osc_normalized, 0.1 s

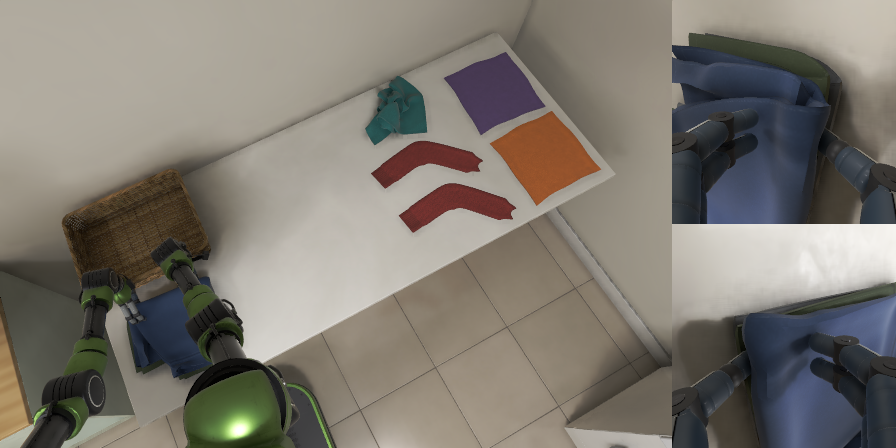R 560 -69 63, -45 0 -89, -89 0 45, 42, tips 0 -30 146, 12 29 147, -12 29 146. L 560 130 61, -46 0 -89, 89 1 -46, 43, tips 0 31 146, 12 -29 146, -12 -29 147. Base. Camera 22 -370 1560, 34 -12 -93, -40 -91 -3

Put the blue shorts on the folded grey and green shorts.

[0.003, 0.003, 0.002, 0.011, -0.038, -0.001, 0.33, 0.000, 0.000, 0.000, 0.000, 0.000, 0.000, 0.000, 0.000, 0.000, 0.004, 0.002, 0.003, 0.006, -0.049, 0.000, 0.33, 0.000, 0.000, 0.000, 0.000, 0.000, 0.000, 0.000, 0.000, 0.000, 0.000, 0.000, 0.000]
